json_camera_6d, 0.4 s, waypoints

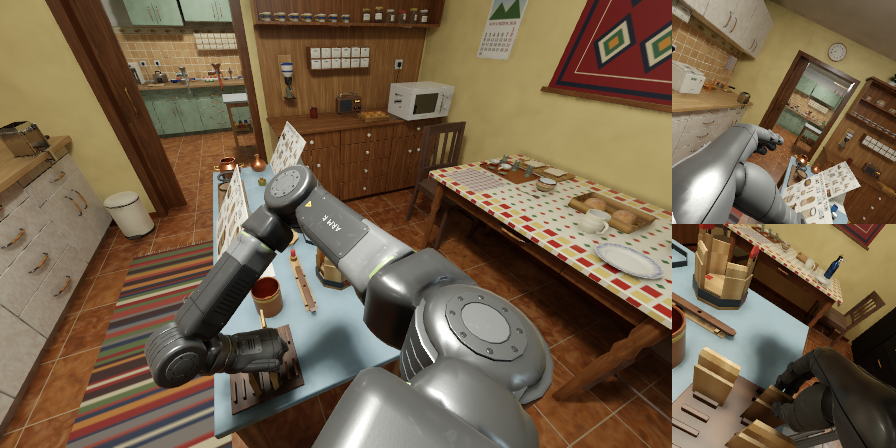R -150 292 550, -1 70 71, 92 -27 27, 3, tips 15 39 125, 24 57 125, 6 57 125, -10 40 64, -22 40 58. L -419 10 252, 37 -31 88, 86 47 -19, 96, tips 15 12 123, 21 -106 124, 4 -106 125, -13 -107 122, -28 -104 102. Base. Head -55 37. Camera 688, 0 -80 -60
{"right": {"position": [-0.150, 0.292, 0.550], "rotation": [-0.380, -0.663, 0.645, 0.925, -0.268, 0.270], "gripper": 0.003, "thumb": [0.015, 0.039, 0.125], "index": [0.024, 0.057, 0.125], "middle": [0.006, 0.057, 0.125], "ring": [-0.010, 0.040, 0.064], "little": [-0.022, 0.040, 0.058]}, "left": {"position": [-0.419, 0.010, 0.252], "rotation": [0.354, -0.827, -0.437, 0.861, 0.471, -0.193], "gripper": 0.096, "thumb": [0.015, 0.012, 0.123], "index": [0.021, -0.106, 0.124], "middle": [0.004, -0.106, 0.125], "ring": [-0.013, -0.107, 0.122], "little": [-0.028, -0.104, 0.102]}, "base": [0.000, 0.000, 0.000], "head": [-0.952, 0.645]}

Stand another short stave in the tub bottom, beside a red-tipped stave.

{"right": {"position": [-0.151, 0.258, 0.525], "rotation": [-0.364, -0.666, 0.651, 0.931, -0.259, 0.257], "gripper": 0.000, "thumb": [0.017, 0.054, 0.120], "index": [0.023, 0.051, 0.123], "middle": [0.006, 0.049, 0.122], "ring": [-0.010, 0.040, 0.060], "little": [-0.021, 0.040, 0.055]}, "left": {"position": [-0.419, 0.010, 0.252], "rotation": [0.355, -0.827, -0.436, 0.860, 0.472, -0.193], "gripper": 0.096, "thumb": [0.015, 0.012, 0.123], "index": [0.021, -0.106, 0.124], "middle": [0.004, -0.106, 0.125], "ring": [-0.013, -0.107, 0.122], "little": [-0.028, -0.104, 0.102]}, "base": [0.000, 0.000, 0.000], "head": [-0.953, 0.647]}
